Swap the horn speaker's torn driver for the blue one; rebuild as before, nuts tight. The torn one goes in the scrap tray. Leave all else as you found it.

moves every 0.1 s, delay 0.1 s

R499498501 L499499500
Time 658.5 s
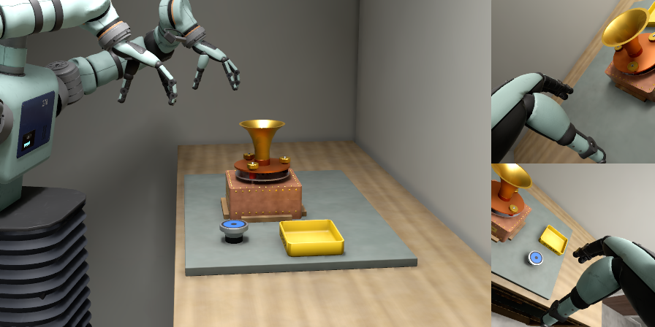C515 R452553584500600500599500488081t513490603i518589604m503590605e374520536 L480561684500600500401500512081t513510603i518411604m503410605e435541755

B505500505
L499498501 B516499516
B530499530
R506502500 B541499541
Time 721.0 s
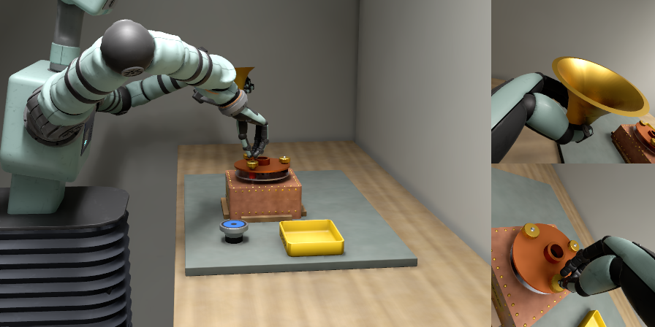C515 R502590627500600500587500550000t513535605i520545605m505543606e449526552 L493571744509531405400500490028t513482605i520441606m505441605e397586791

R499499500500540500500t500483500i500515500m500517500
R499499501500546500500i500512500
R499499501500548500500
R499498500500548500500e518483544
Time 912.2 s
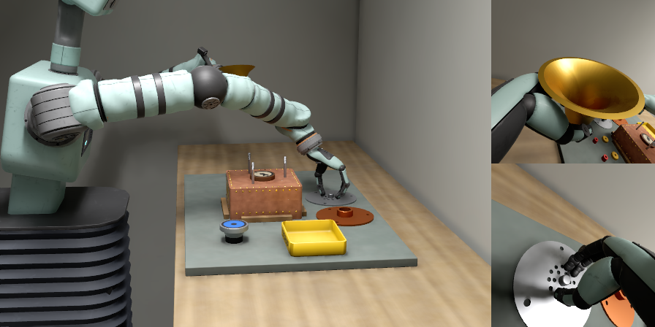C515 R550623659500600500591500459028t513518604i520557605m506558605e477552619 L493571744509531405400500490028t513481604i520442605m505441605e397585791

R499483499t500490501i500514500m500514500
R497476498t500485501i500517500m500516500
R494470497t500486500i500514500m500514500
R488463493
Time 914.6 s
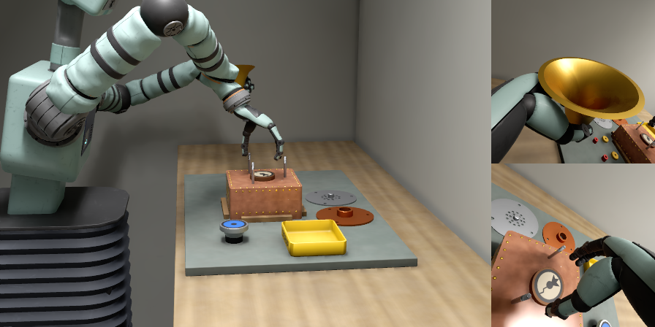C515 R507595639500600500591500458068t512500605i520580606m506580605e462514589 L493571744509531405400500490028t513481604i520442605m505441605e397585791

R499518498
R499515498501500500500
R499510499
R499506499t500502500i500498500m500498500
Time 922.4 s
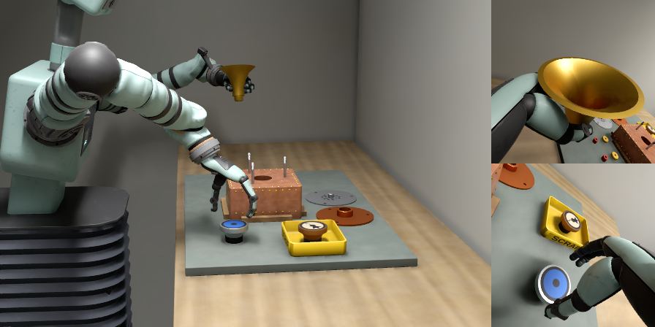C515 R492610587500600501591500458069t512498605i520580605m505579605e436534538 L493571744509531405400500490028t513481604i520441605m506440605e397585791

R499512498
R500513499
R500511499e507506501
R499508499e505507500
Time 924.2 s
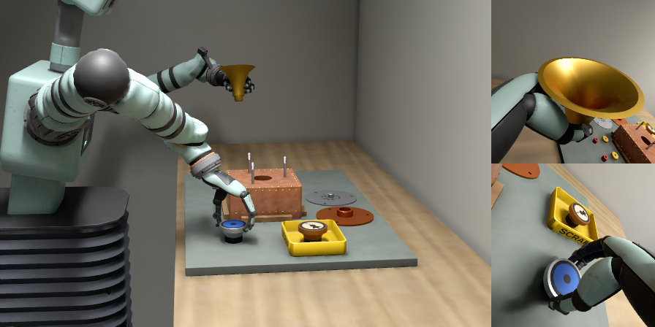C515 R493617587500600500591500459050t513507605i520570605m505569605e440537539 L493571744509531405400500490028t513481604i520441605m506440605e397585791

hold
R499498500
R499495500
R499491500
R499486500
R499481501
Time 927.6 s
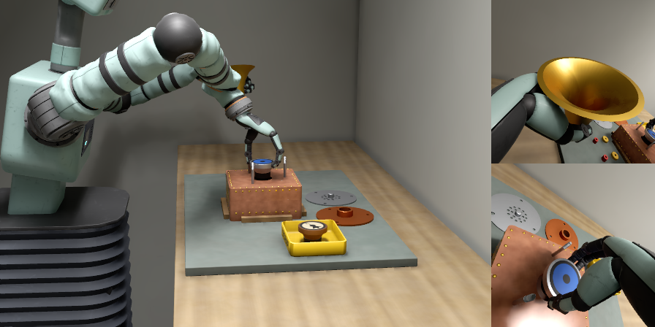C515 R508598638499600500591500458050t514507605i520570605m505569605e467524582 L493571744509531405400500490028t512481604i520441605m506440605e397585791

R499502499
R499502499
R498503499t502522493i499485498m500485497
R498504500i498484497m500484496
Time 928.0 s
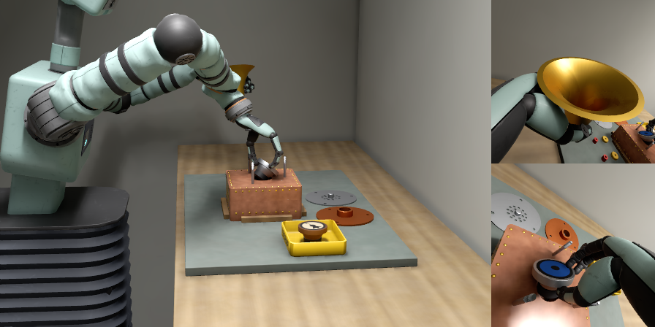C515 R508599637500600500591500458023t511527603i520562604m505563604e467525582 L493571744509531405400501490028t512481604i520441605m506440605e397585791

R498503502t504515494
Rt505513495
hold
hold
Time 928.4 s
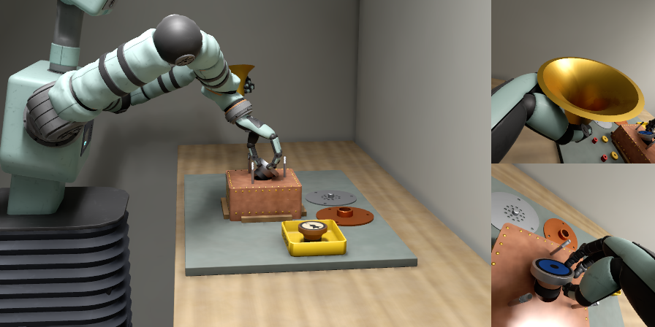C515 R509599637501600499591499458016t508531601i521562605m504556604e467525582 L493571743509531405400500490028t512481604i520441605m506440605e397585791

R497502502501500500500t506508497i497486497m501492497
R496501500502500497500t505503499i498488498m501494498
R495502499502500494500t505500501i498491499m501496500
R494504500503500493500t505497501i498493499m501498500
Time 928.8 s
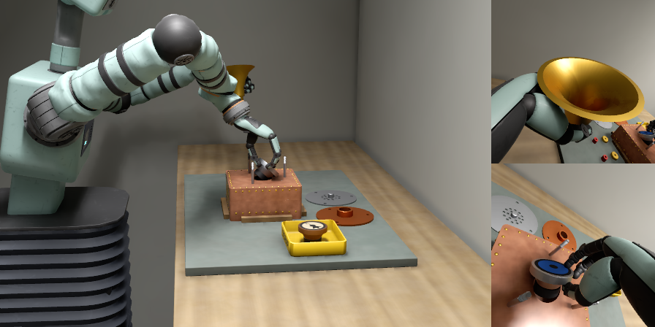C515 R508599636508600501591493458016t510530602i521560605m504555604e467524580 L493571744509531405400500490028t512481604i520441605m506440605e397585791

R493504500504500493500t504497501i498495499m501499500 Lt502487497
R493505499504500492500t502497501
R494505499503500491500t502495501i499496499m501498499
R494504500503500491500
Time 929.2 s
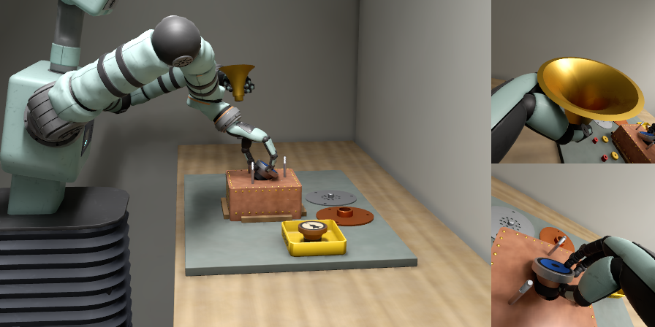C515 R507601636521598506589483457022t512525603i521560605m504558605e467525579 L493571744509531405400500490028t513481604i520441605m506440605e397585791

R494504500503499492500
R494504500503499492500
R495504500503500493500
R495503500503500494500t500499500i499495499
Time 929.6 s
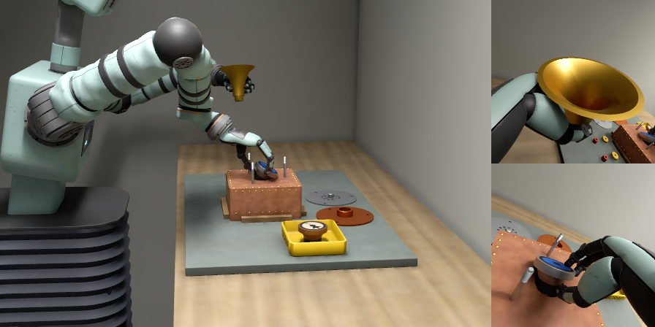C515 R506602635533594511586475456026t513523603i521562605m504560605e468526579 L493571744509531405400500490028t513481604i520441605m506440605e397585791

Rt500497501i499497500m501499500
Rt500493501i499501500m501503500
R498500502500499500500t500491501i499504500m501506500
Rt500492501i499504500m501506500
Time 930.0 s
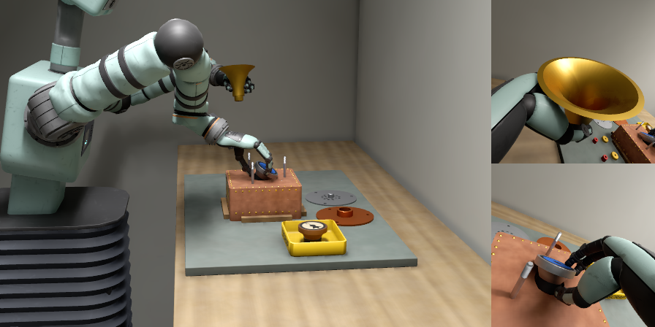C515 R505603635536592512585472456034t513517604i521565605m504563605e468526580 L493571744509531405400500490028t513481604i520441605m506440605e397585791

Rm501505500
Rm501503500
Rt500499500m501502500
Rm501501500
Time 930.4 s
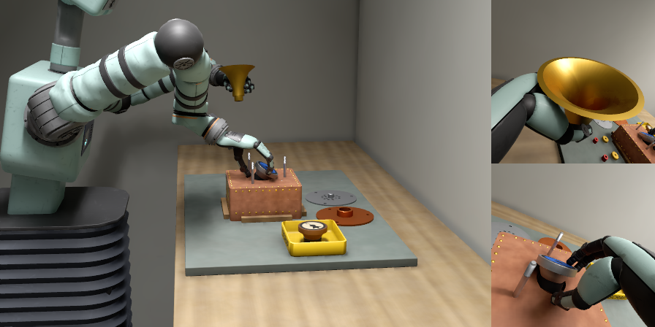C515 R505603636536593512586473456043t513512605i520567605m505568605e468527580 L493571744509531405400500490028t513481604i520441605m506440605e397585791

Rm501500500
R499498499
R499497499m501499500
R499497499i499499500
R499494499m500499500 Lt503487497i499506499
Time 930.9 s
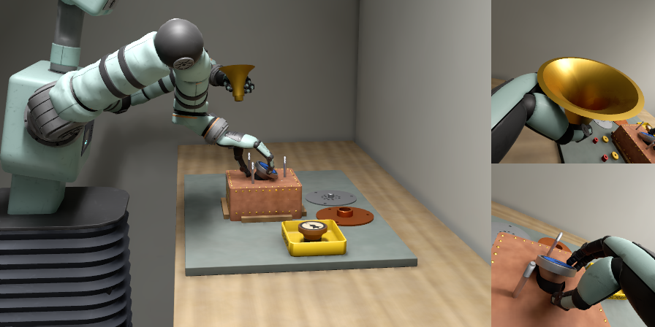C515 R505602636536593512586473456043t513512605i520568605m506568605e468526580 L493571744509531405400500490028t513481604i520441605m506440605e397585791

R499492499i500499500m500499500
R499491499m499499500
R500490500500501502500
R502489501498502507500
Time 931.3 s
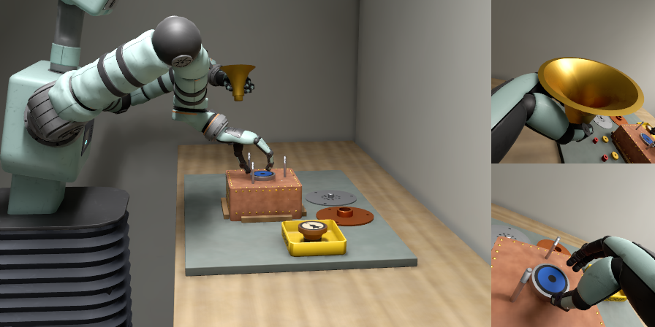C515 R505600636535593512586473456043t513512605i520567605m506567605e466524579 L493571744509531405400500490028t514481604i520441605m506440605e397585791

R503487503496502512500
R504486505496502515500
R504486505495502517500
R504487505495501517500
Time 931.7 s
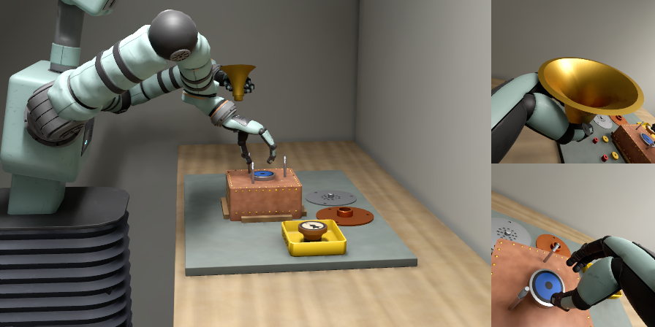C515 R507595637517598505588487455043t513512605i520567605m505567605e465521580 L493571744509531405400500490028t514481604i520441605m506440605e397585791

R503488505496500515500
R501492503498500509500 Lt500487497
R500496500
hold
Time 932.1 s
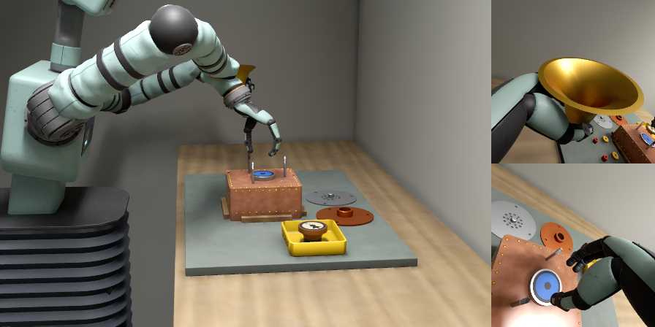C515 R507591639499600500589501455043t513512605i520567605m505567605e465520583 L493572744509531405400500490028t514481604i520441605m506440605e397585791

hold
hold
R506495502t500503500i500497500m500497500
R515492506500499500500t500505500i500495500m500495500
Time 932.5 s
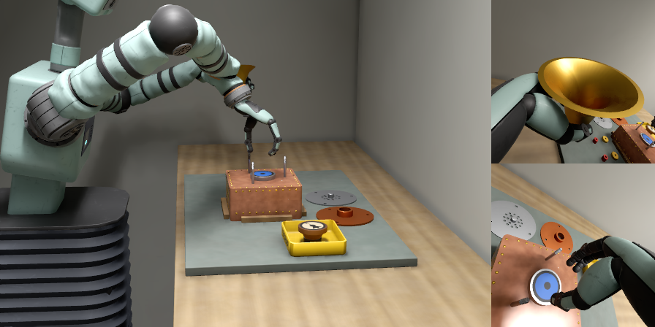C515 R508591639499600500589501455042t513512605i520566605m505567605e465520583 L493571744509531405400500490028t513481604i520441605m506440605e397585791

R523492510i500495500m500495500
R531495513500499499500t500505500i500495500m500495500
R539499517500498499500t500505500i500495500m500495500
R545504519t500501500i500499500m500499500
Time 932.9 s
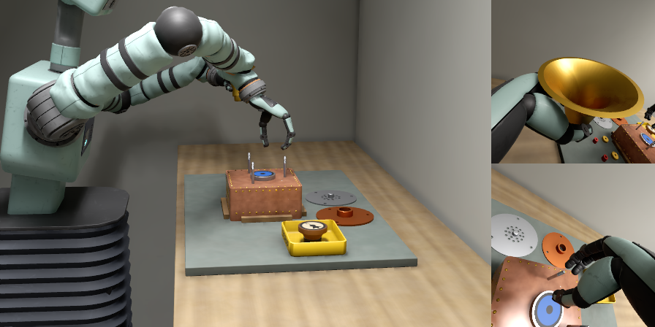C515 R520589645499600500590501456031t513517605i520560605m505561605e469523592 L493571744509531405400500490028t513481604i520441605m506440605e397585791

R546511519501498499500t500505499i500497500m500498500
R544519519t500502500i500499500
R539527517500498498500t500504499i500497499m500498499
R533534514500498498500t499500500i500499500m500499500
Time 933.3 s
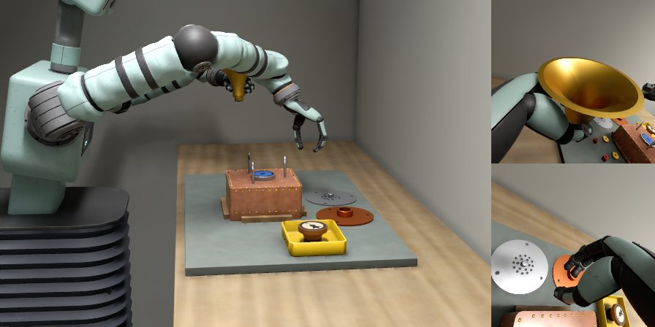C515 R540595655498600500591501458025t513521605i520558605m505558605e475536607 L493572744509531405400500490028t513481604i520441605m506440605e397585791

R522536509500498498500i500501500
R513535504t500499500i500501500
R506529501501499499500
R501521500501499499500
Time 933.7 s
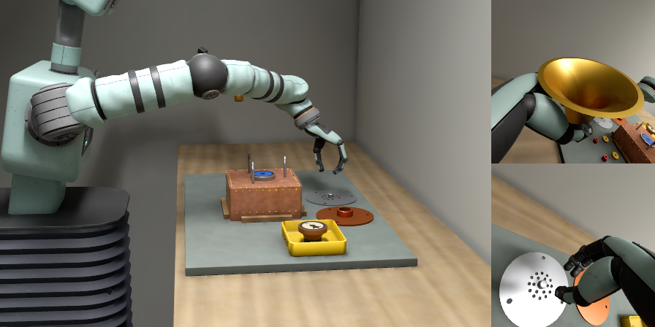C515 R549611659499600499592501460024t513521604i520558605m505558605e478549614 L493572744509531405400500490028t513481604i520441605m506440605e396585791

R499511499
hold
hold
hold
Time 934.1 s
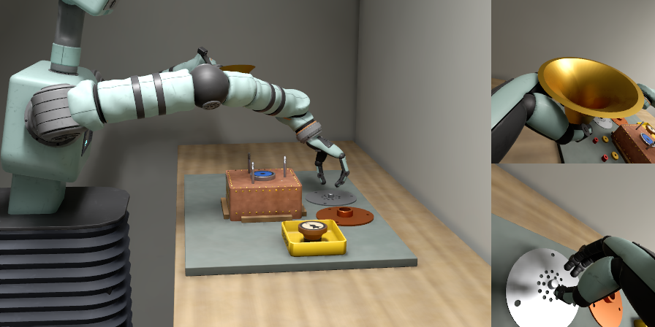C515 R550616659500600500592500461024t513521604i520557605m505557605e478551614 L493571744509531405400500490028t513481604i520441605m506440605e396585791

R499505499
R499511499
R498512499
R498510499
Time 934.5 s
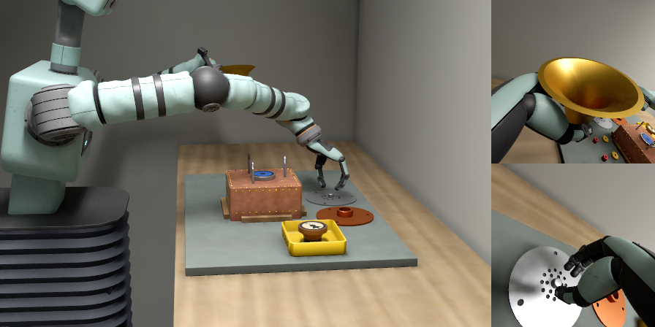C515 R550619659500600500592500461024t513521604i520557605m505557605e478554615 L493572744509531405400500490028t513481604i520441605m506440605e397585791

R498508499
R498505499t500502500i500498500m500497500
Rt500504500i500496500m500495500
Rt500504500m500495500
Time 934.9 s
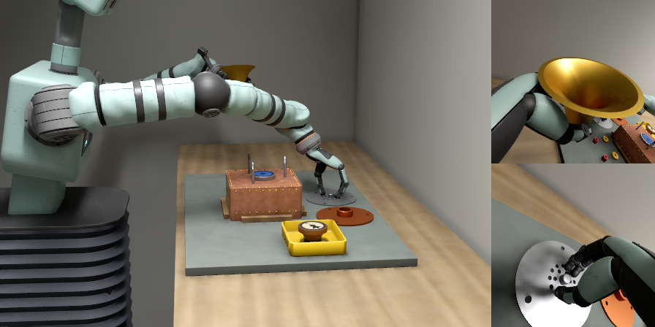C515 R549623659500600500592500461022t513522604i520557605m505556605e478556615 L493571744509531405400500490028t513481604i520441605m506440605e397585791

Rt500504500i500496500m500495500
Rt500503500i500496500m500495500
Rt500503500i500496500m500495500
Rt500504500i500496500m500499500
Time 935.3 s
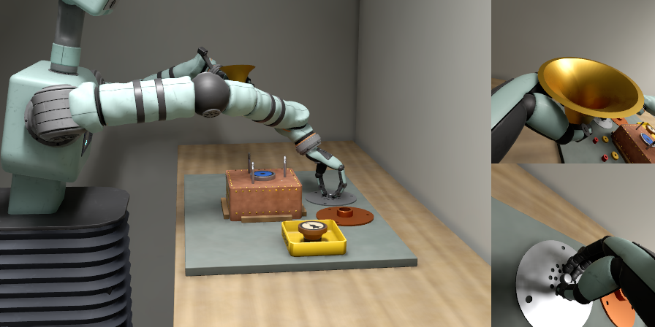C515 R549623659500600500592500461012t513526604i520552605m505550606e478556615 L493571744509531405400500490028t513481604i520441605m506440605e397585791

Ri500496500
Ri500496500
R499499498i500500499m500497499
Rt500505498i499498499m500495498
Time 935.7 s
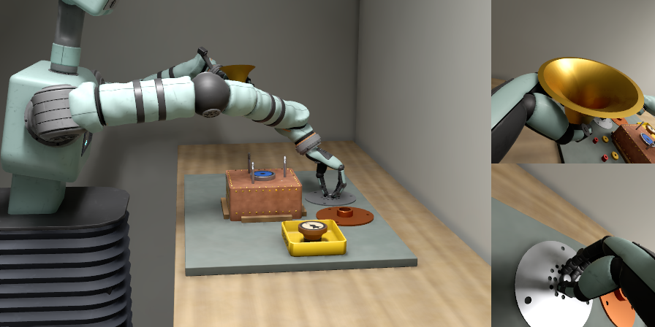C515 R549623659500600500592500461008t513528605i520549605m505549605e478556615 L493571744509531405400500490028t513481604i520441605m506440605e397585791

Rt500504499i499499499m500497499
Rt500505499i499498500
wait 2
Ri500497499m500497499
Rt500505498
R499498499t500506498
R498495499
R498491499
R498485499
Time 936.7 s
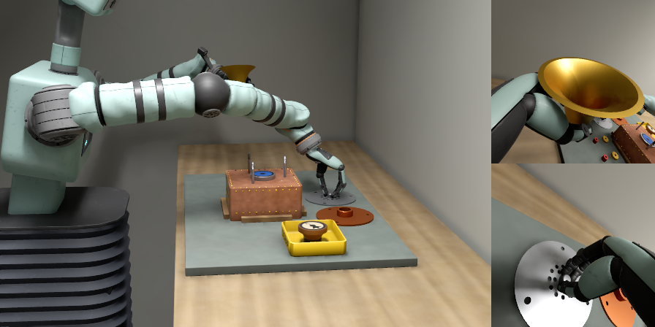C515 R549622659500600500592500461007t513529604i520548605m506548605e478555615 L493572744509531405400500490028t513481604i520441605m506440605e397585791

R498480498
R497472498t501507498
R495463497
R489454494500501500500
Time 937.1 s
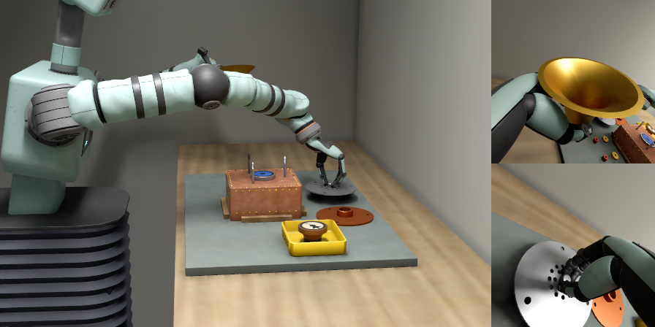C515 R549612659500600500592500461007t513529604i520548605m506548605e478547613 L493571744509531405400500490028t513481604i520441605m506440605e396585791

R483449492
R473451487500502500500
R464457482
R456467479500501501500e486469466
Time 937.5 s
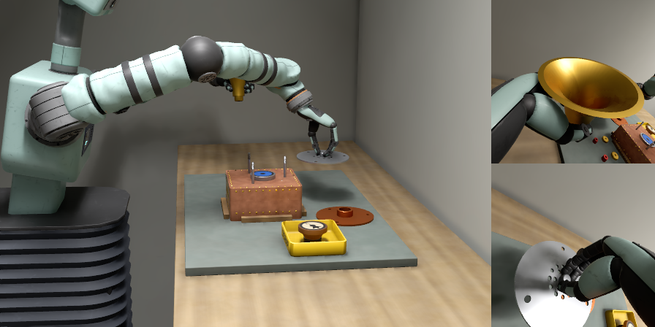C515 R540592655501600500591499459007t513529604i520549605m506548605e473529602 L493572744509531405400500490028t513481604i520441605m506440605e396585791

R451478477
R450488476499502501500
R452497477
R460504480
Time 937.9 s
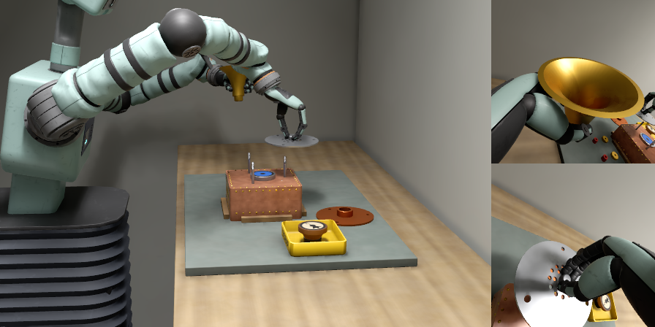C515 R520584645501600500591499458007t513529604i520549605m506548605e466519587 L493571744509531405400500490028t513481604i520441605m506440605e397585791

R469509484500501502500
R480513490
R489514495500501501500
R495509497
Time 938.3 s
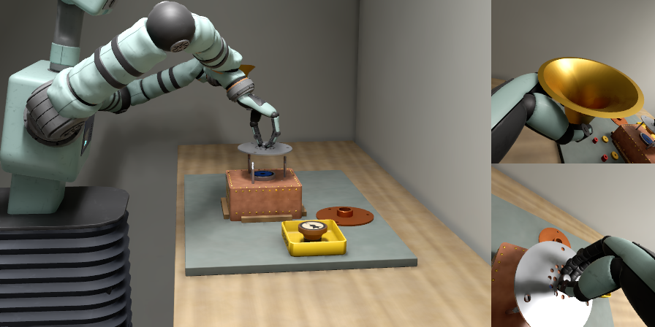C515 R508589639500600500590500457007t513529604i520549605m506548605e464519582 L493571744509531405400500490028t513481604i520441605m506440605e397585791

hold
hold
hold
R499498499499499498500
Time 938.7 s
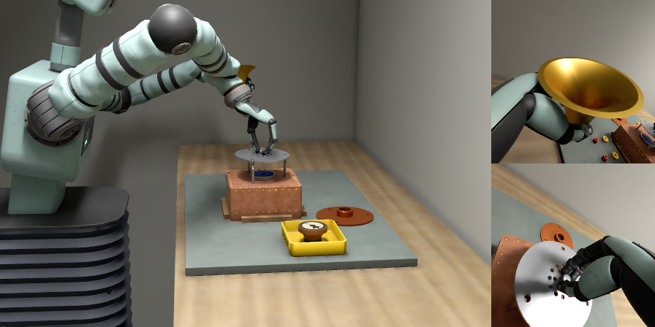C515 R508591639500600500590500456007t513529604i520549605m506548605e465520582 L493571744509531405400500490028t513481604i520441605m506440605e397585791

R499498500499497497500
hold
hold
R499500499
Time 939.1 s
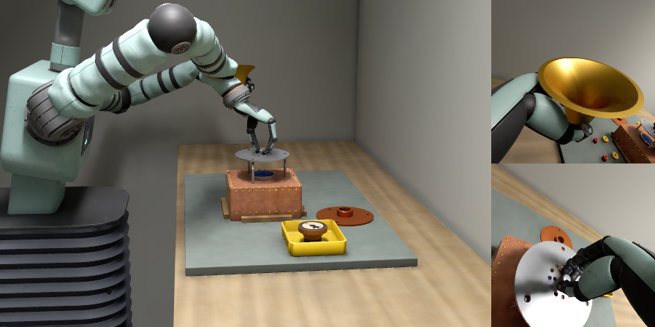C515 R508591639502600499591498459007t513529604i520549605m506548605e465520582 L493571744509531405400500490028t513481604i520441605m506440605e397585791

R499502499
R499503499
R499502499
R499502498
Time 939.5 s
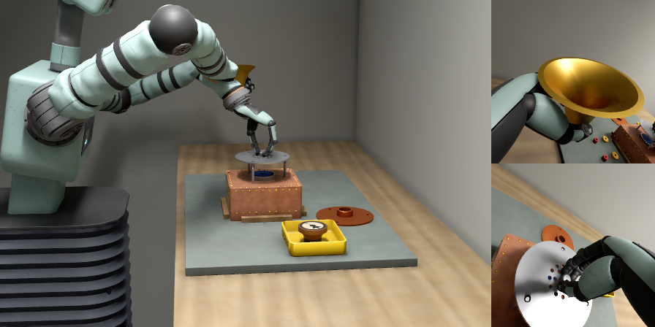C515 R508592639502600499591498459007t513529604i520549605m506548605e465520582 L493571744509531405400500490028t513481604i520441605m506440605e397585791

R498502498
hold
hold
hold
R499500499
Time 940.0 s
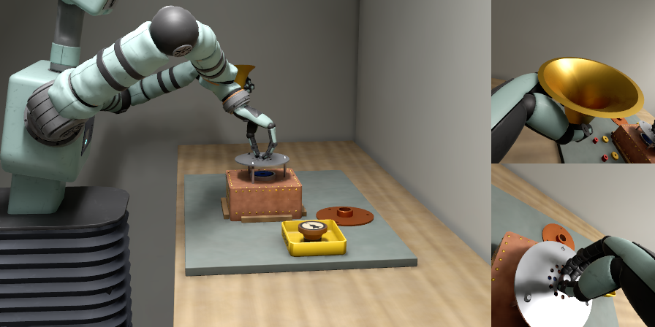C515 R508593639502600499591498459007t513529604i520549605m506548605e465521582 L493571744509531405400500490028t513481604i520441605m506440605e397585791

R500503500500500499500
R500504499
R499503499
R498503499
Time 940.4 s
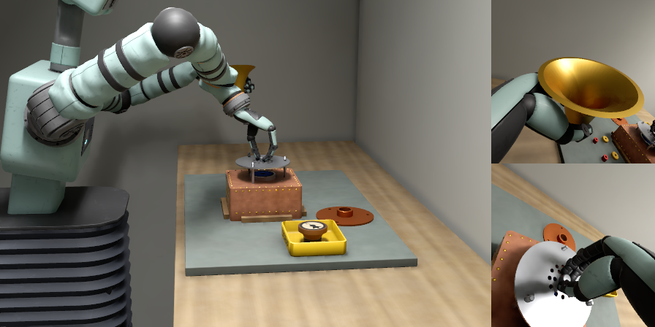C515 R508595639503600499591497459007t513529604i520549605m506548605e466522583 L493572744509531405400500490028t513481604i520441605m506440605e397585791

R498503499
R499502499
hold
hold
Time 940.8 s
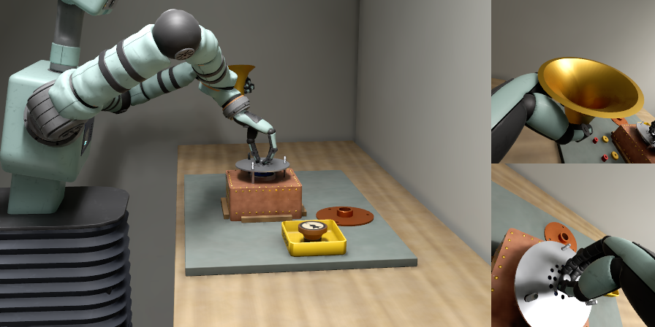C515 R508597639503600499591497459007t513529604i520549605m506548605e467522583 L493572744509531405400500490028t513481604i520441605m506440605e397585791

hold
R498502498
R498507498499499499500
R499508499
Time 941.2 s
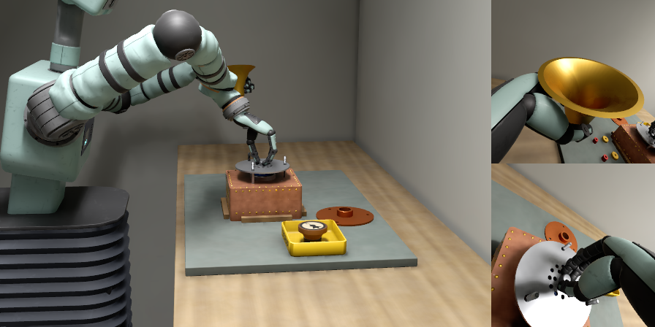C515 R508599639503600498591496459007t513529604i520549605m506549605e467523584 L493571744509531405400500490028t513481604i520441605m506440605e397585791

R499506499500500499500
R499505499 Lt500487497
R499503499t500504499
R499501498t500501500i500499500m500499500
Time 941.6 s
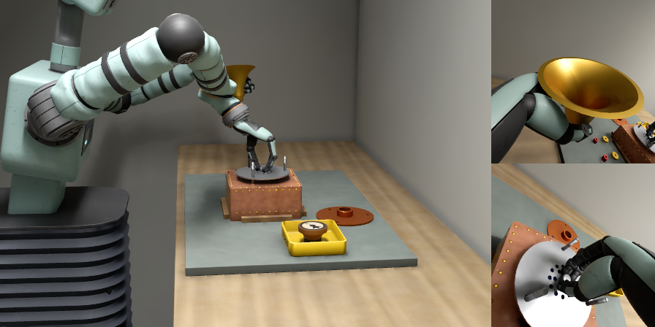C515 R508602639504600498591495459007t513529604i520549605m506549605e468524584 L493571744509531405400500490028t513481604i520441605m506440605e397585791

Rt500499500i500501500m500501500
Rt500499500i500502500m500502500
R499499499t500498500i500502500m500502500
Rt500497500i500503500m500503500
Rt500493500i500506500m500507500
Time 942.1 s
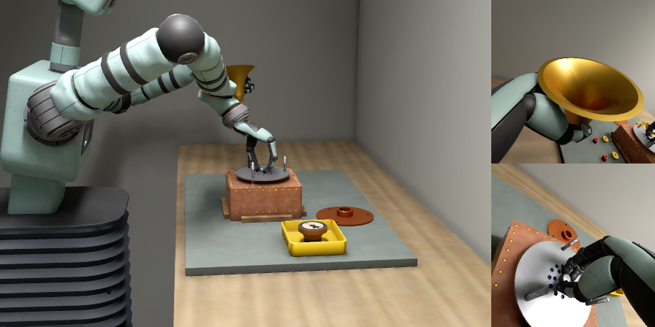C515 R508602639504600498591496459011t514528604i520552606m506551606e468525584 L493572744509531405400500490028t512481604i520441605m506440605e397585791

Rt499491500i500506500
Rt499490500
hold
Rt499494501
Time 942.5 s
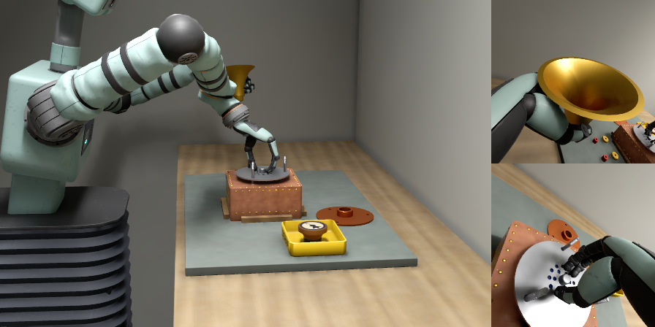C515 R508602639504600498591496459026t513519604i520557606m506557606e468525584 L493571744509531405400500490028t512481604i520441605m506440605e397585791

R499498499
R499492499
R499484499t500499500
R498480499t500504500
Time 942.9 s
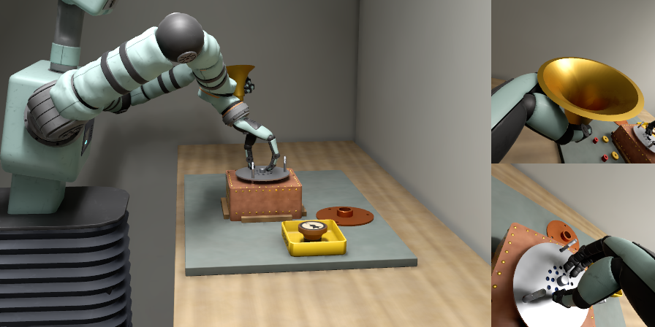C515 R508598639504600498591495459030t512515605i520557606m506557606e467523584 L493572744509531405400500490028t512481604i520441605m506440605e397585791

R498480499500499500500i500502500m500502500
R500481502 Lt502487497
R502482508500499500500
R504486520500498500500
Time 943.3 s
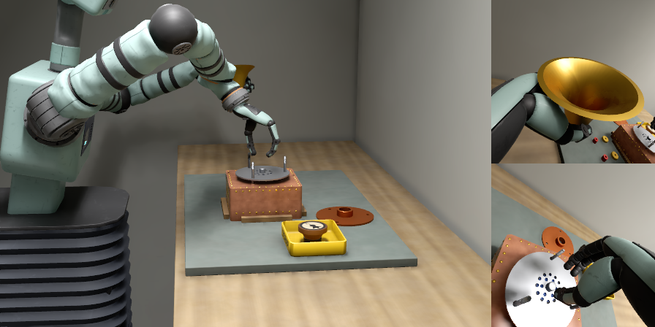C515 R508591641504600498592496460027t512519605i520559606m506559606e465519584 L493571744509531405400500490028t513481604i520441605m506440605e397585791

R506492531501498500500
R509499542501497501500
R511504549500496501500
R511511551501496500500
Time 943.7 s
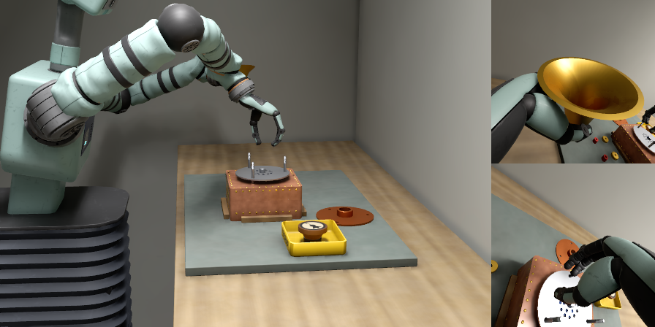C515 R512590659502600498593497464027t512519605i520559606m506559606e468521600 L493572744509531405400500490028t513481604i520441605m506440605e397585791

R511518551501495500500
R511525547501495501500
R509532541501496501500
R507535531501496500500
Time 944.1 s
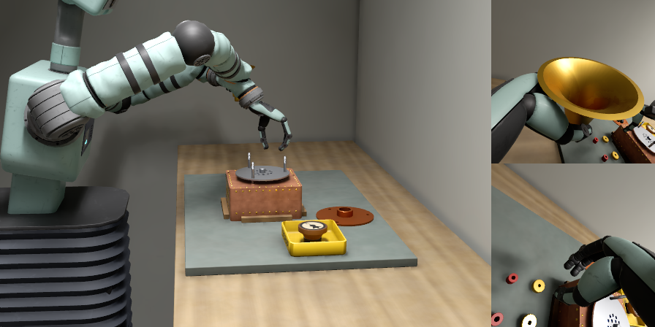C515 R517601680500600498596499470027t512519605i520559606m506559606e472532620 L493572744509531405400500490028t513481604i520441605m506440605e397585791

R504535520502496500500
R502530509
R500523503501498499500
R499512500
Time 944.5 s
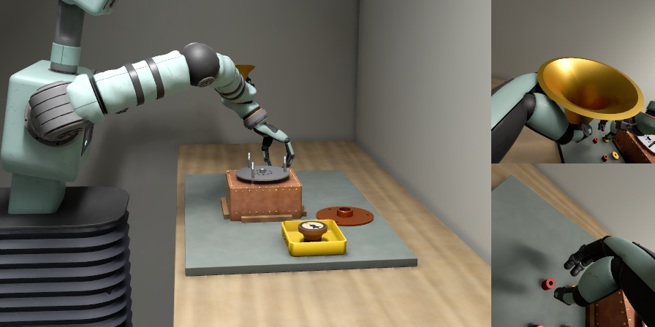C515 R518615687500600500597500474027t512519605i520559606m506559606e473543626 L493571744509531405400500490028t513481604i520441605m506440605e397585791

hold
hold
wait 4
R500498498
Lt503487497
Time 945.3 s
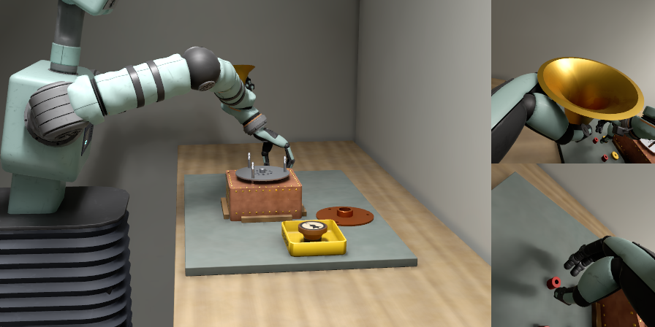C515 R518616686500600500597500475027t512519605i520559606m506559606e473543626 L493571744509531405400500490028t513481604i520441605m506440605e397585791

hold
hold
R498505499
R498512500
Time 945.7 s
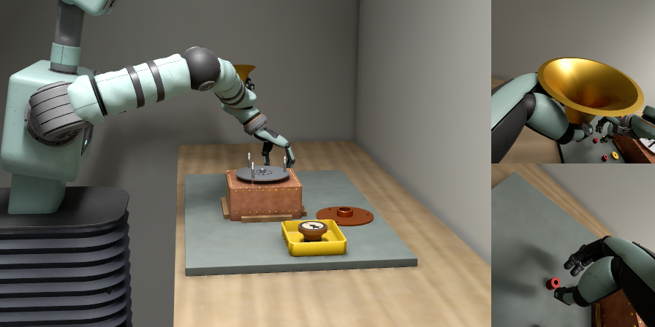C515 R518617686500600500597500475027t512519605i520559606m506559606e474544626 L493571744509531405400500490028t514481604i520441605m506440605e397585791

R499513500
R499511499
R499508499
R499505499t500504500i500496500m500496500
